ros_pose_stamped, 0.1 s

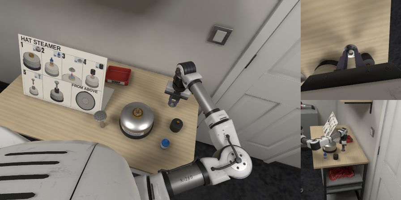R 737 -22 887, 0 0 -100, 15 -99 0, 21. Base. Camera 223 -55 1548, 57 17 -81, 44 -89 12
pose: {position: {x: 0.7372, y: -0.0221, z: 0.8871}, orientation: {x: 0.997, y: 0.075, z: -0.001, w: 0.002}}
gripper: {position: 0.0207}
base: {forward: 0.0000, left: 0.0000, turn_left: 0.000}

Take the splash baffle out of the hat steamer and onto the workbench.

pose: {position: {x: 0.7372, y: -0.0221, z: 0.8401}, orientation: {x: 0.997, y: 0.076, z: 0.002, w: 0.001}}
gripper: {position: 0.0083}
